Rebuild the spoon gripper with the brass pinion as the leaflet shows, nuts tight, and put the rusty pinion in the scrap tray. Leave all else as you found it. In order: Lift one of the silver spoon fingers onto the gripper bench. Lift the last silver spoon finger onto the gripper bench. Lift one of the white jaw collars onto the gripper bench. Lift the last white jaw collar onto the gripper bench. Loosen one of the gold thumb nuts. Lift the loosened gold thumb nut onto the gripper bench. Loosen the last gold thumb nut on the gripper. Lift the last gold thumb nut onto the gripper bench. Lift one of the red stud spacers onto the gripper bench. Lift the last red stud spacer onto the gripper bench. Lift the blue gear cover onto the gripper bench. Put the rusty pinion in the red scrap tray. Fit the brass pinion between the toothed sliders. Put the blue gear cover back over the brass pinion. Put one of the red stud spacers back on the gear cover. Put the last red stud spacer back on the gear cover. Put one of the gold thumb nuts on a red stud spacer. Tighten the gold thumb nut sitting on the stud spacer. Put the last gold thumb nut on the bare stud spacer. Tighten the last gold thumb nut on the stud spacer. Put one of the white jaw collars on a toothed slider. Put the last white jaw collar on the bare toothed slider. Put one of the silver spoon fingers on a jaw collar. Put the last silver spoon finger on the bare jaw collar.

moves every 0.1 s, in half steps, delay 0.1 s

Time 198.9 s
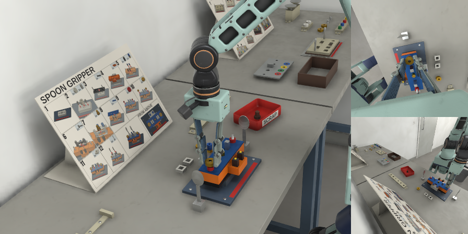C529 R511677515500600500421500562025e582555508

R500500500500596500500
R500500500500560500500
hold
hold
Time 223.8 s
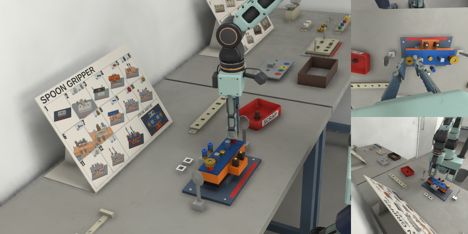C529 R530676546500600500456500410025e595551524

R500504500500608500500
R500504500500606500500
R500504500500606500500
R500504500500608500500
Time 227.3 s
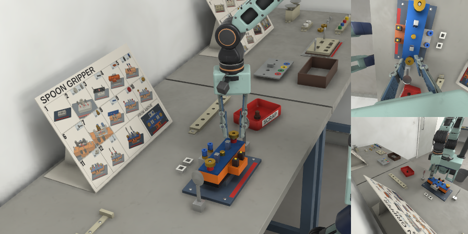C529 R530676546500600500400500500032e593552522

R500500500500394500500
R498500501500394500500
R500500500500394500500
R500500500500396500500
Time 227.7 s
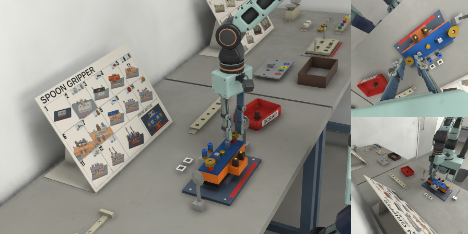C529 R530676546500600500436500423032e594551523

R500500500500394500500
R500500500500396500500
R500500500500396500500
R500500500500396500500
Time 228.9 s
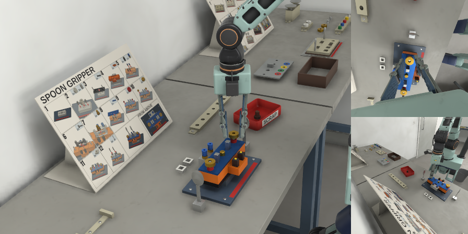C529 R530677546500600500600500500032e595552527

R500500500500396500500
R500500500500398500500
R500500500500432500500
R500500500500470500500
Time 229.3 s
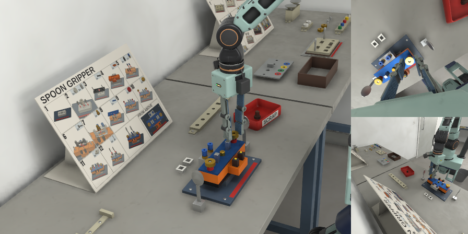C529 R530676546500600500571500570032e596552529

hold
hold
R500500500500502500487
hold
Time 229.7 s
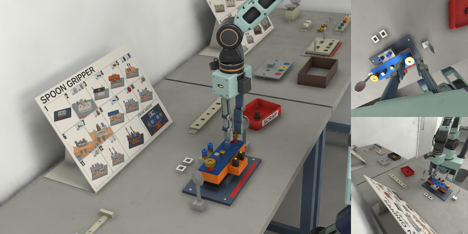C529 R530677546500600500569500572030e596552530

hold
hold
hold
R500500500500500500492
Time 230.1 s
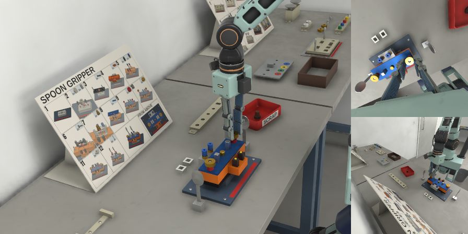C529 R530677546500600500569500572025e596552530

R500500500500502500500
R500500500500536500500
R500500500500578500500
R500500500500598500500
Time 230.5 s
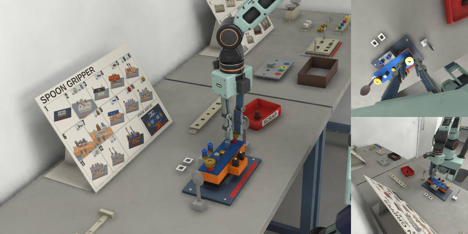C529 R530677546500600500582500557025e596552529

R500500500500602500500
R500500500500604500500
R500500500500606500500
R500500500500606500500
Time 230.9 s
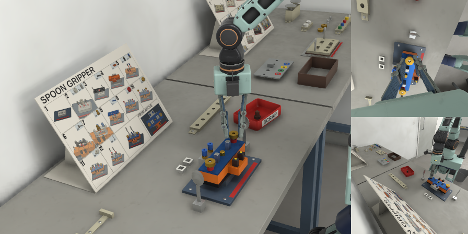C529 R530677546500600500599500484025e595552527

R500500500500604500500
R500500500500604500500
R500500500500606500500
R500500500500604500500
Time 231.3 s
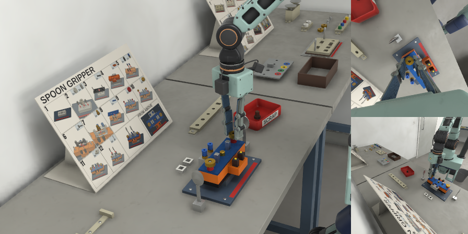C529 R530677546500600500550500414025e595552525

R500500500500604500500
R500500500500604500500
R500500500500606500500
R500500500500604500500
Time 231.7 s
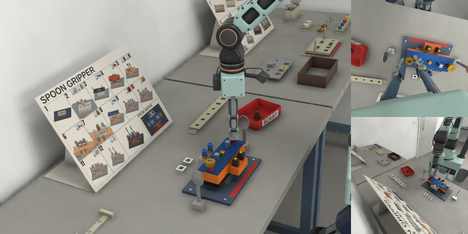C529 R530677546500600500483500401025e594551524

R500500500500604500500
R500500500500604500500
R500500500499604498500
R500500500499606498500
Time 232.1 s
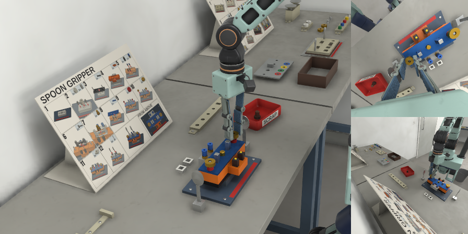C529 R530677546500600500414500450025e594552522

R500500500500606500500
R500500500500602500500
R500500500500602500500
R500500500500604500500
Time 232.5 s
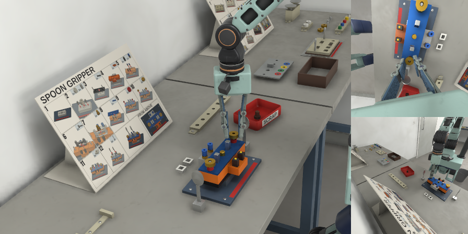C529 R530677546500600500401500515025e593552521

R500500500500606500500
R500500500502606499500
R500500500500604500500
R500500500500604500500
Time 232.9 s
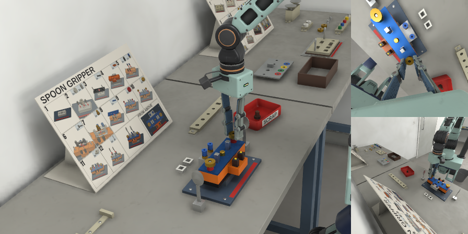C529 R530677546500600500450500586025e592552519

R500500500500602500500
R500500500500568500500
R500500500500526500500
R500500500500506500500
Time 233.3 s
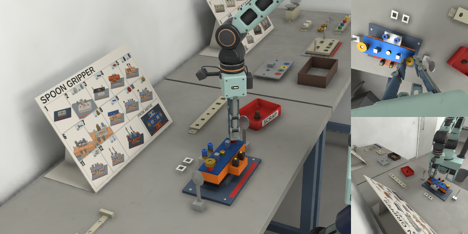C529 R530677546500600500498500600025e592552518

hold
R500500500500500500510
R500500500500500500507
hold
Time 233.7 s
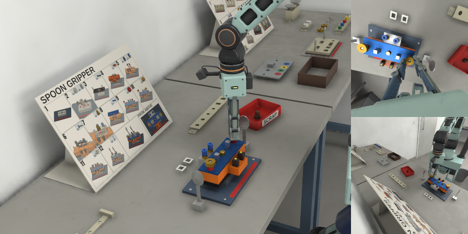C529 R530677546500600500498500600032e592552518

hold
R500500500500496500500
R500500500500464500500
R500500500500424500500
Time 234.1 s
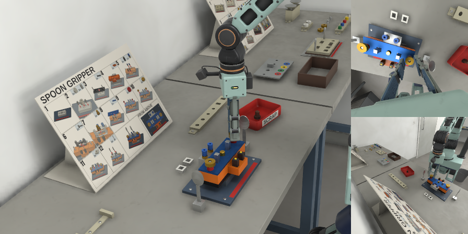C529 R530677546500600500487500599032e592552518

R500500500500402500500
R500500500500396500500
R500498500500396500500
R500498500500396500500
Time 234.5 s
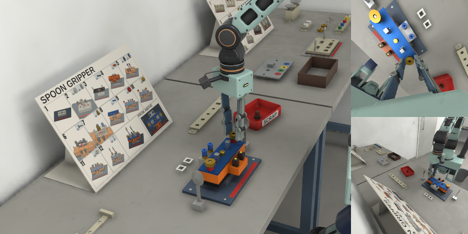C529 R530677546500600500423500564032e593552520

R500500500500396500500
R500500500500394500500
R500500500500394500500
R500500500500394500500
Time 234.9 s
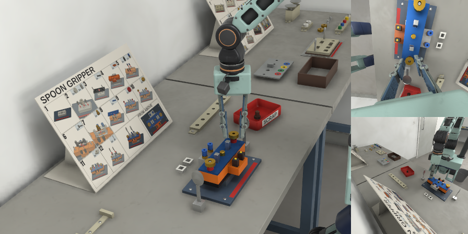C529 R530677546500600500400500491032e593551521

R500500500500394500500
R500500500500396500500
R500500500500396500500
R500500500500396500500
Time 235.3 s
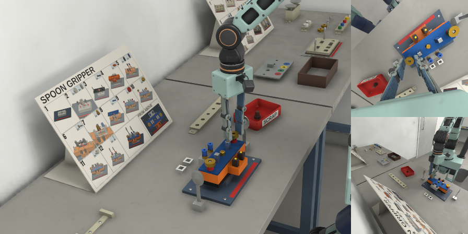C529 R530677546500600500437500422032e594551523

R500500500500398500500
R500500500500394500500
R500500500500396500500
R500500500500396500500
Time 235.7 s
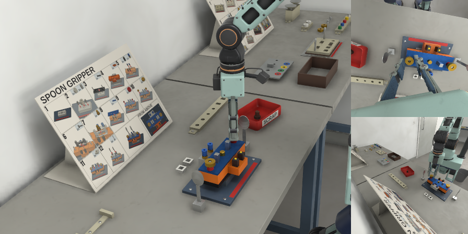C529 R530677546500600500510500400032e594551524

R500500500500396500500e503502516
R500500500500396500500
R500500500500394500500
R499500498500396500500
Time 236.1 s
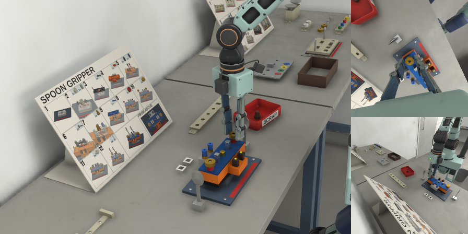C529 R530677546500600500578500437032e595552527

R500500500500398500500
R501500502500396500500
R500500500500394500500
R499500498500396500500
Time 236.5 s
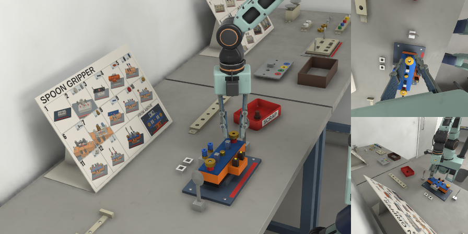C529 R530677546500600500599500510032e596552528

R500500500500396500500
R500500500498400501500
R500500500498432501500
R500500500501474502500
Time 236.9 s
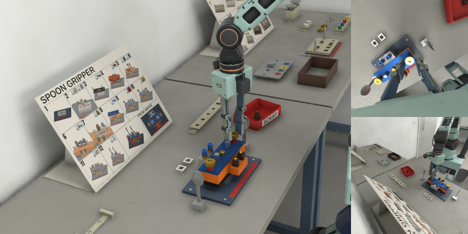C529 R530677546500600500571500571032e596552530

hold
R500500500500500500500
hold
hold
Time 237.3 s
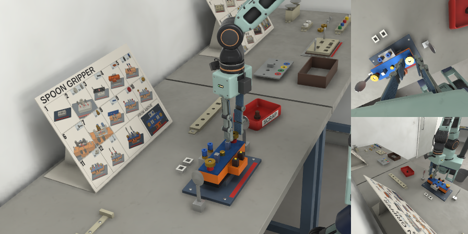C529 R530677546500600500569500572032e596552530

R500500500500500500487
hold
hold
hold
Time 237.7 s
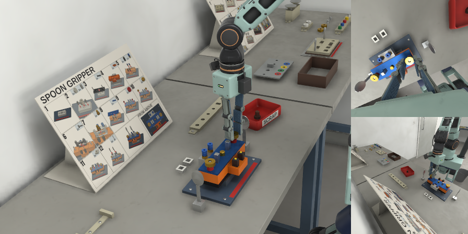C529 R530677546500600500569500572025e596552530

hold
R500500500500502500492
R500500500500504500500
R500500500500536500500
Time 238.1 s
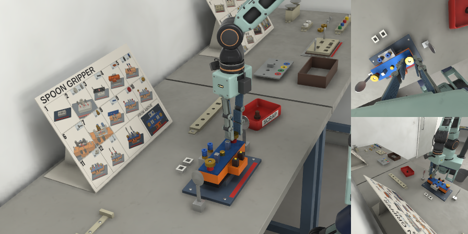C529 R530677546500600500570500572025e596552530

R500500500500576500500
R500500500500600500500
R500500500500604500500
R500500500500604500500
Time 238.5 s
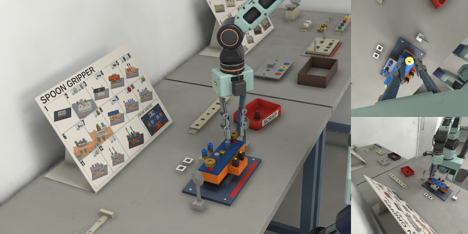C529 R530677546500600500599500514025e596552528

R500500500500606500500
R500500500499604498500
R500500500499606498500
R500500500500606500500
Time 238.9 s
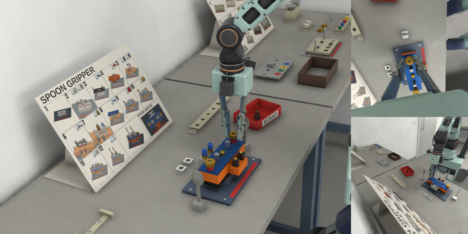C529 R530677546500600500580500439025e595552527

R500500500500604500500
R500500500499604498500
R500500500499604498500
R500500500500606500500
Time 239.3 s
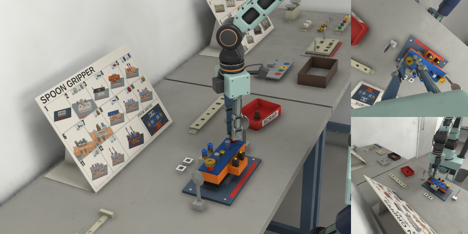C529 R529677546500600500513500401025e594552525

R502500499500604500500
R502500499499604498500
R502500499499606498500
R502500499500604500500
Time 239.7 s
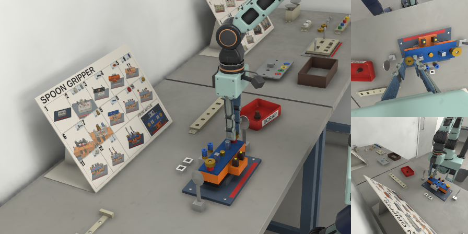C529 R530677547500600500439500421025e594552523

R502500499500604500500
R502500499500604500500
R500500500500606500500
R500500500500606500500
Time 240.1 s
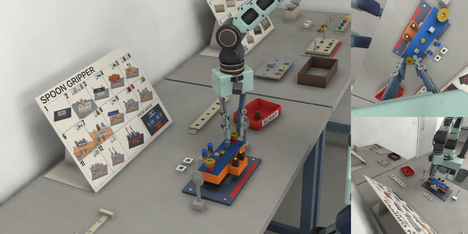C529 R530677547500600500401500487025e593552522

R500500500500604500500
R500500500500606500500
R500500500500606500500
R500500500500606500500
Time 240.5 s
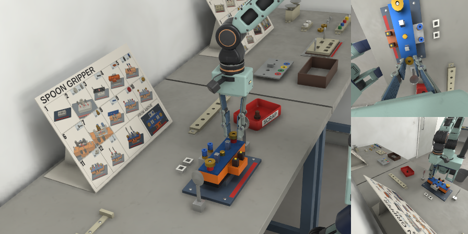C529 R530677546500600500421500561025e593552520

R500500500500604500500
R500500500500606500500
R500500500500600500500
R500500500500570500500
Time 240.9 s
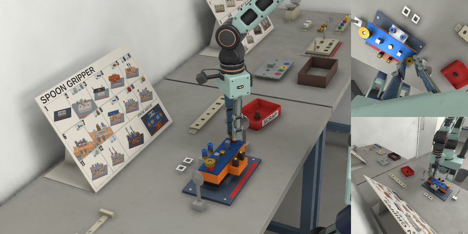C529 R530677546500600500486500599025e592552519

hold
R500500500500506500500
hold
hold
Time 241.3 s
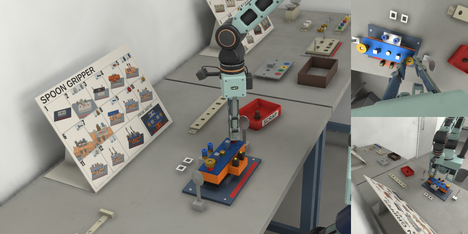C529 R530677546500600500499500600025e592552518

R498500501500498500510
R498500501500498500507
R500500500500500500500
hold
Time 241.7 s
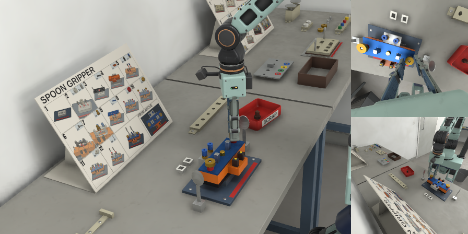C529 R530677546500600500498500600032e592552519

R500500500500498500500
R500500500500464500500
R500500500500422500500
R500500500500400500500
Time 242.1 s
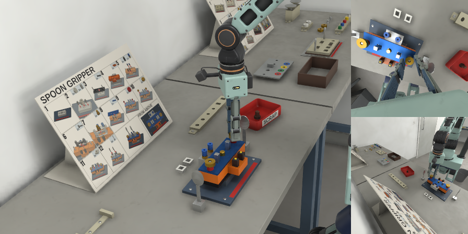C529 R530677546500600500479500598032e592552519

R500500500500398500500
R500500500500394500500
R500500500500394500500
R500500500500398500500
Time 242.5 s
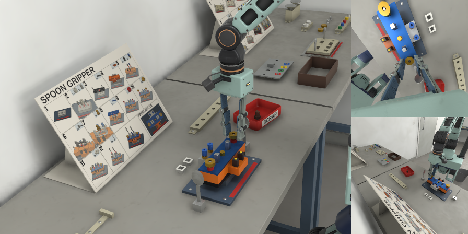C529 R530677546500600500417500555032e593552520

R500500500500396500500
R500500500499394498500
R500500500499394498500
R500500500500396500500
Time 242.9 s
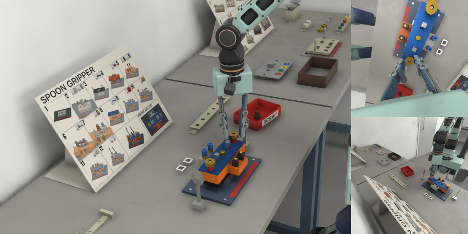C529 R530677546500600500404500471032e593552522

R500500500500396500500
R500500500500394500500
R500500500500394500500
R500500500500394500500
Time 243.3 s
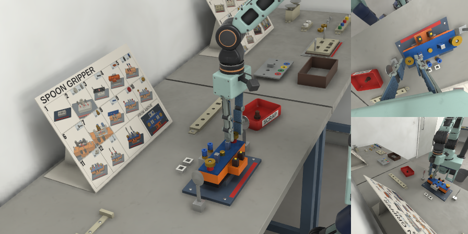C529 R530677546500600500454500411032e594552523

R500500500500398500500
R500500500500398500500
R500500500500396500500
R500500500500394500500
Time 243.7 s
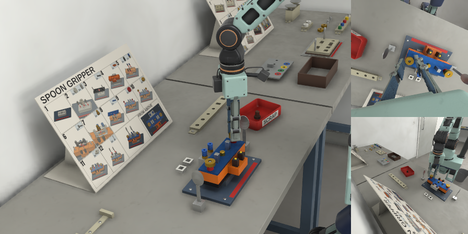C529 R530677546500600500520500402032e594552524

R500500500499396498500
R500500500499396498500
R500500500500396500500
R500500500501394502500
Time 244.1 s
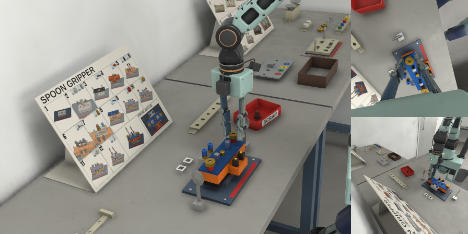C529 R530677546500600500583500444032e594552526

R500500500500396500500
R500500500500396500500
R500500500498394501500
R500500500498396501500
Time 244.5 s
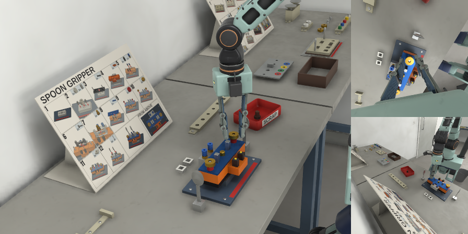C529 R530677546500600500595500530032e596552528

R500500500500400500500
R499500498500430500500
R499500498500474500500
R500500500
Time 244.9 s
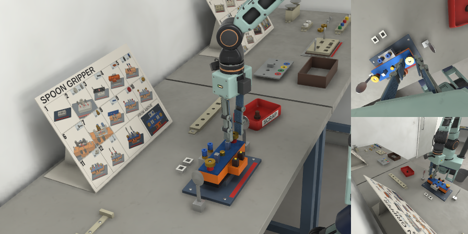C529 R530677546500600500569500572032e596552529

hold
R500500500500500500487
hold
hold
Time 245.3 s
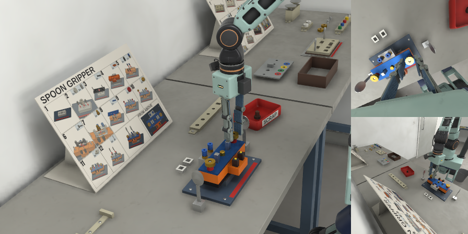C529 R530677546500600500569500572026e596552529

hold
hold
R500500500500500500492
R500500500500504500500
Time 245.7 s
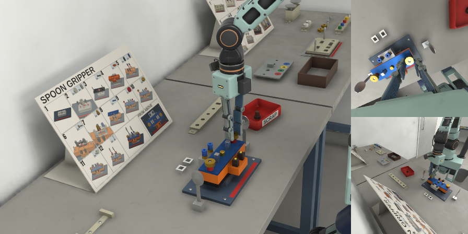C529 R530677546500600500569500572025e596552529

R500500500500536500500
R500500500500576500500
R500500500500598500500
R500500500500604500500
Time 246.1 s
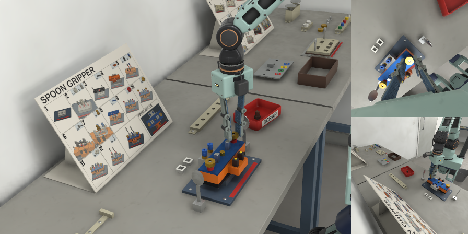C529 R530677546500600500595500532025e595552528

R500500500500604500500
R500500500500604500500
R500500500500604500500
R500500500500604500500
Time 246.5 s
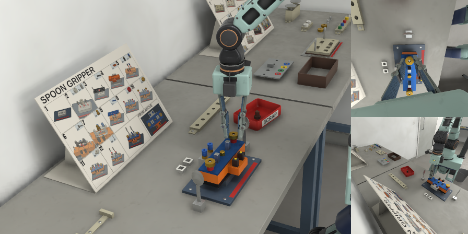C529 R530677546500600500590500456025e595552526

R500500500500604500500
R500500500500606500500
R500500500500604500500
R500500500499604498500
